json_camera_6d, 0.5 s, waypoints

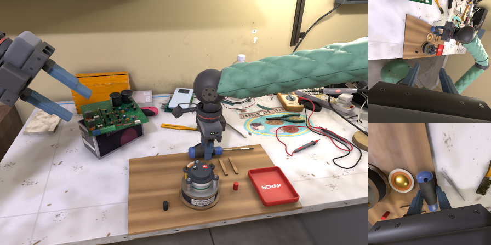R 66 85 729, 0 83 56, -16 -55 82, 33. L -196 -35 442, 69 52 50, 70 -65 -29, 50. Camera 1261, 1 -83 -56
{"right": {"position": [0.066, 0.085, 0.729], "rotation": [-0.986, 0.089, -0.138, -0.164, -0.549, 0.820], "gripper": 0.033}, "left": {"position": [-0.196, -0.035, 0.442], "rotation": [-0.174, -0.547, 0.819, 0.701, -0.653, -0.288], "gripper": 0.050}}

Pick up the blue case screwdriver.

{"right": {"position": [0.066, 0.075, 0.723], "rotation": [-0.986, 0.089, -0.138, -0.164, -0.548, 0.820], "gripper": 0.000}, "left": {"position": [-0.196, -0.035, 0.443], "rotation": [-0.174, -0.547, 0.819, 0.701, -0.653, -0.288], "gripper": 0.050}}
